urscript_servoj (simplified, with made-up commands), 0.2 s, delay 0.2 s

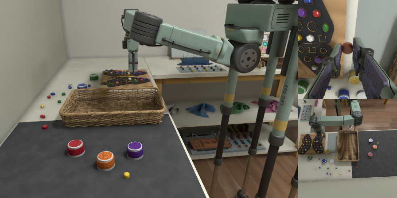R joints 8 106 87 99 74 91 85, 486 -437 115, 0 1 -100, 22 98 1, 20. Torso joints 609. Base. Camera 868 635 437, -37 -84 -40, -92 40 0
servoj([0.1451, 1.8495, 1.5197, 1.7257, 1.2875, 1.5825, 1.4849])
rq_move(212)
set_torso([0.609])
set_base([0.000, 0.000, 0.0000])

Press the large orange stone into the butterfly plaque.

servoj([0.3930, 1.7927, 1.6059, 1.5421, 1.3496, 1.5430, 1.4834])
rq_move(254)
